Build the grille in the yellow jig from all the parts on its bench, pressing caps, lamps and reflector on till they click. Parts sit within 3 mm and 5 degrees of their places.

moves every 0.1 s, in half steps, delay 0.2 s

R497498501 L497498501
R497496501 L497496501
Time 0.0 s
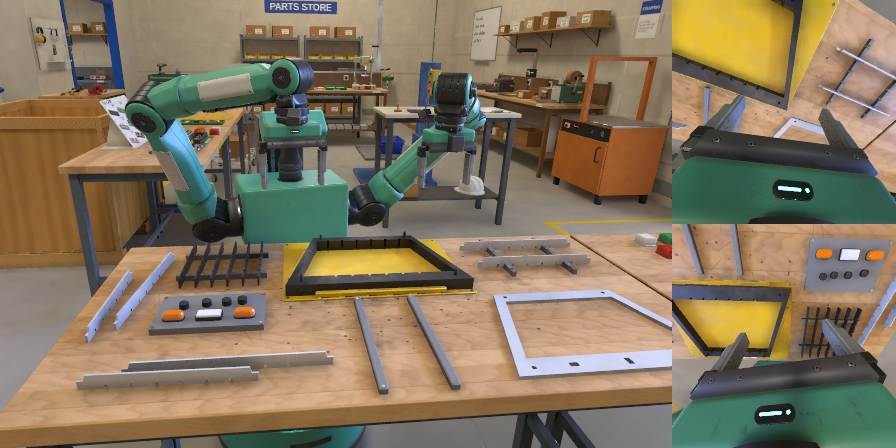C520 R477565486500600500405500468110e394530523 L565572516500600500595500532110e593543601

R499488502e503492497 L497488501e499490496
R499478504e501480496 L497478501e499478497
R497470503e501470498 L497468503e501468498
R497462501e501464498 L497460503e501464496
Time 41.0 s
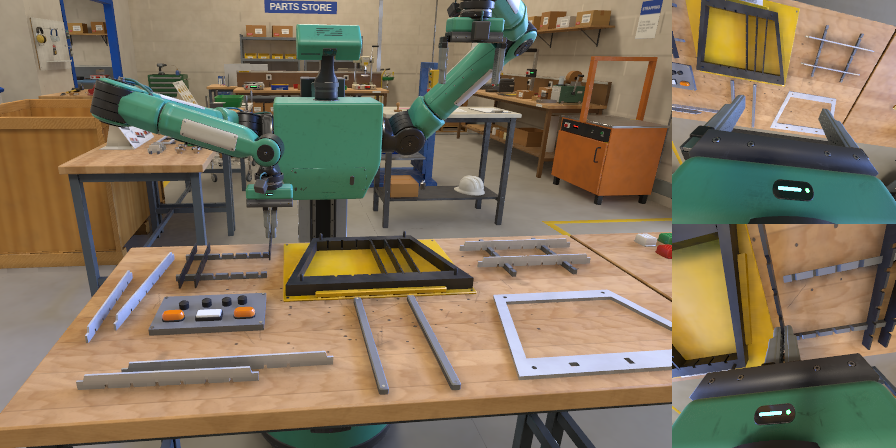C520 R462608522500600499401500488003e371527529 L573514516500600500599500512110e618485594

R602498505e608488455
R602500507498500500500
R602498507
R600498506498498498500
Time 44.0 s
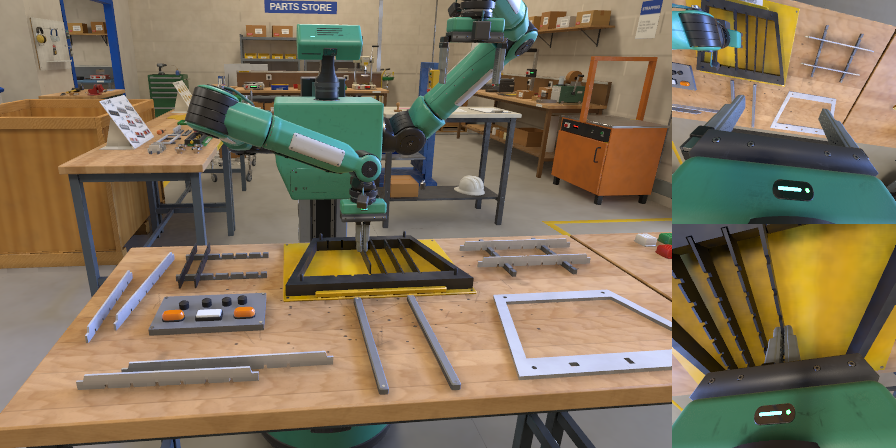C520 R517618524500600497401500488003e432530508 L573514516500600500599500512110e619485594

R498518502
R498514502
hold
hold
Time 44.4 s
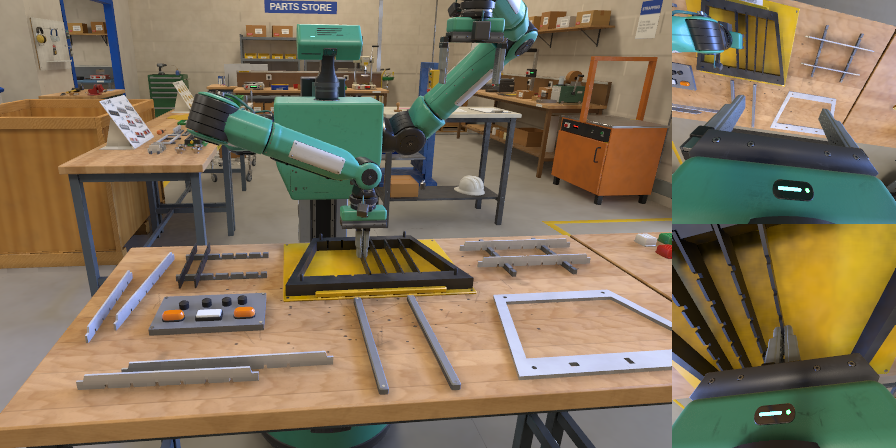C520 R516623524500600500401500488003e433533508 L573514516500600500599500512110e619485594

hold
R498500502500500500521
hold
hold
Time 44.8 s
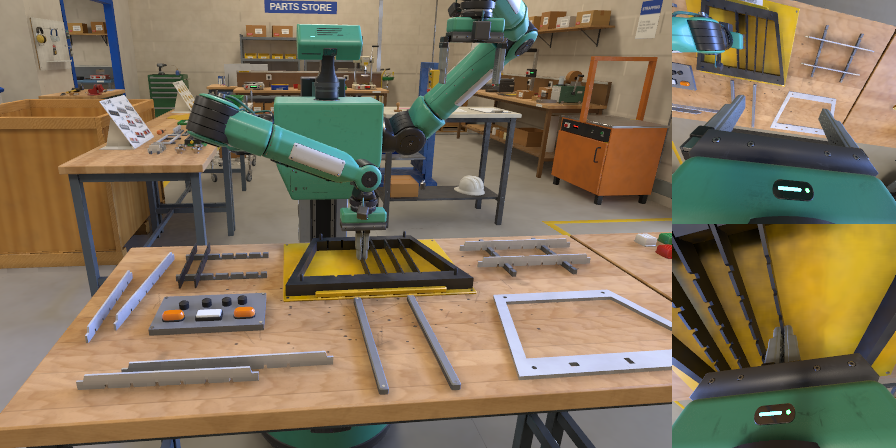C520 R516624524500600500401500488005e433534507 L573514516500600500599500512110e619485594

hold
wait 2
R498474502
R492452501
R470444500e462462511
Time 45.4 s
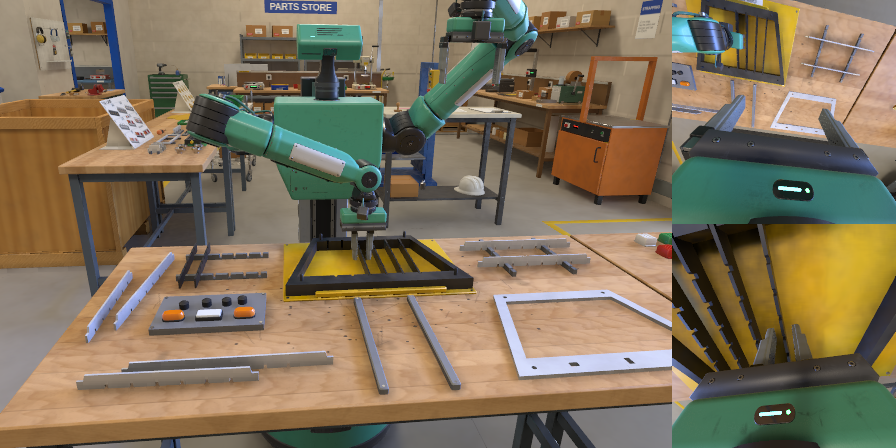C520 R516622524500600500401500488024e432533508 L573515516500600500599500512110e619485594

R446446498
R417466498
R398488495
R392498494
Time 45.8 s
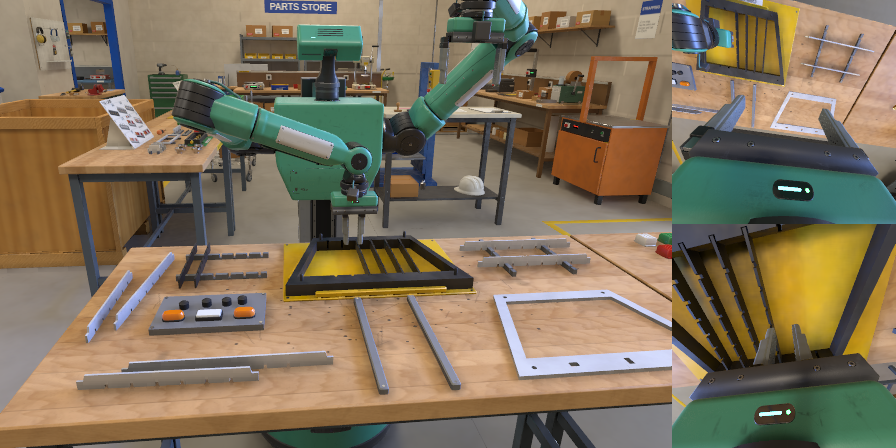C520 R508612524500600500401500488024e425527510 L573515516500600500599500512110e618485594

R393500497e393502525
R393500497e392502533
R393498497e391506541
R393498497e392508549
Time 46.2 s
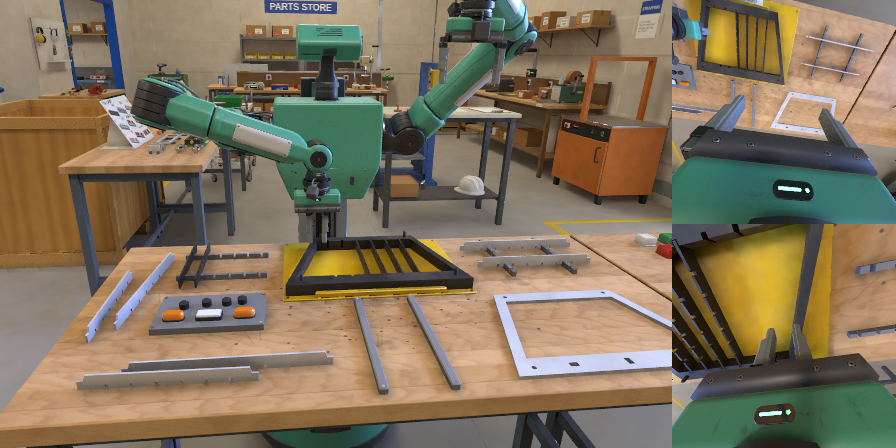C520 R485612523501600500401501488024e401526514 L573514516500600500599500512110e618485594

R392500494e393512557
R392500494e392518565
R393498497e397524572
R393498497e401528581
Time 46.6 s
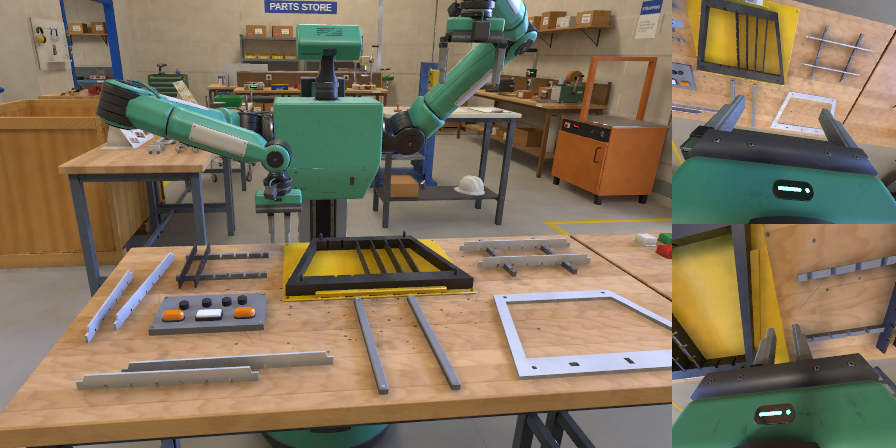C520 R462612522501600500401501488024e376528525 L573514516500600500599500512110e619485594

R394498495e407530588
R393498497e414536593
R393498497e423540596
R400502496e434542594
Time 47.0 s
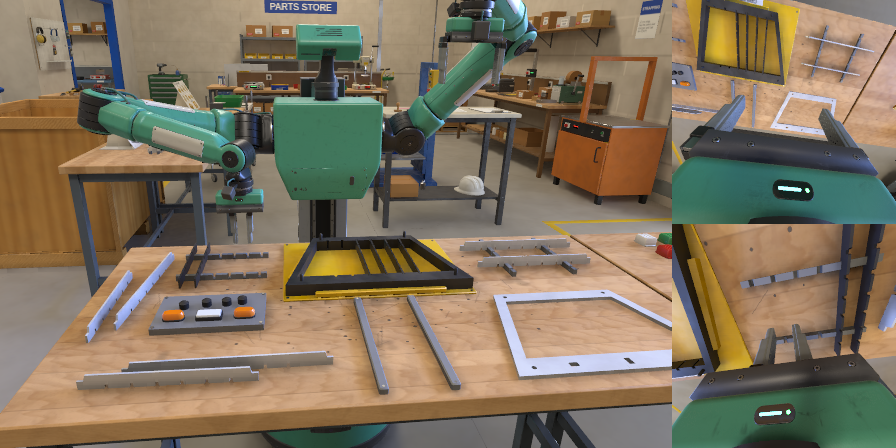C520 R438612521501600500401501488024e354534543 L573514516500600500599500512110e619485594

R412506495e450538582
R440516497
R468526497
R490518499
